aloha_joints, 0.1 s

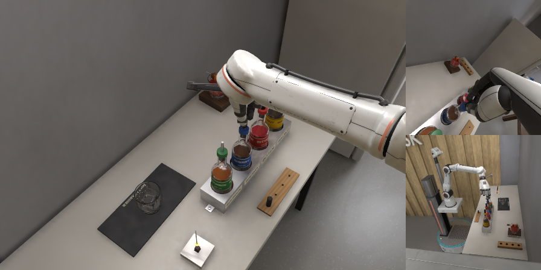R joints 8 10 90 -61 77 50, 632 -205 271, -2 -6 -100, 37 -93 5, 4, tips 22 54 176, 33 79 178, 9 80 178, -15 61 79, -31 59 72. Torso joints 409. Base. Camera 318 362 916, 42 -52 -74, -79 -61 -3
[0.144, 0.181, 1.566, -1.059, 1.342, 0.874, 0.03, 0.022, 0.054, 0.176, 0.033, 0.079, 0.178, 0.009, 0.080, 0.178, -0.015, 0.061, 0.079, -0.031, 0.059, 0.072, 0.409, 0.000, 0.000, 0.000]

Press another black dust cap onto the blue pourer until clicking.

[0.145, 0.181, 1.577, -1.058, 1.330, 0.888, 0.00, 0.022, 0.065, 0.173, 0.032, 0.073, 0.176, 0.008, 0.072, 0.174, -0.015, 0.061, 0.079, -0.030, 0.059, 0.072, 0.409, 0.000, 0.000, 0.000]
